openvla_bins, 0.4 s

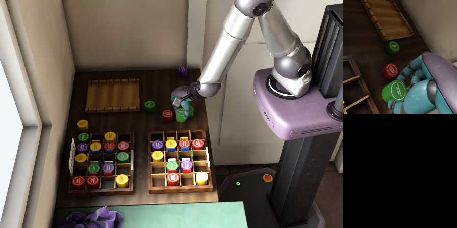R 34 -8 1646, -1 69 72, -60 -58 55, 22, tips 15 21 124, 15 72 125, 7 44 67, -10 42 59, -22 40 54. Base. Camera 1287, 0 -69 -72

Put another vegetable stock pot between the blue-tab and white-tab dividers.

119 143 113 129 87 85 18 128 128 128 128 128 128 128 128 128 128 128 128 128 128 128 128 128 128
